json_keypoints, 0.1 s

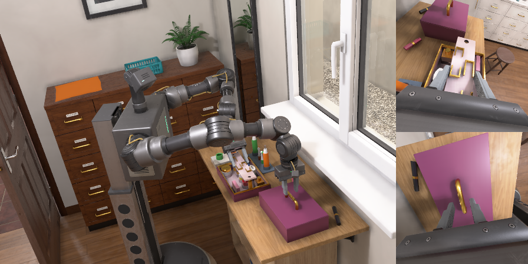R 685 -292 998, 0 0 -100, -92 -39 0, 36. L 475 -21 968, 28 -74 -61, -93 -36 1, 57. Camera 603 -1687 2047, -16 87 -47, 98 10 -15
{"right": {"points": [684.6, -291.3, 1117.8, 710.3, -281.1, 997.8, 658.8, -302.6, 997.8]}, "left": {"points": [441.6, 67.9, 1041.0, 439.0, -35.0, 968.1, 511.1, -7.4, 967.7]}}

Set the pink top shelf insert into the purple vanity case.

{"right": {"points": [684.4, -291.4, 1117.9, 710.1, -281.1, 997.9, 658.7, -302.7, 998.0]}, "left": {"points": [441.7, 67.8, 1035.9, 443.7, -33.3, 963.0, 506.9, -9.2, 962.7]}}
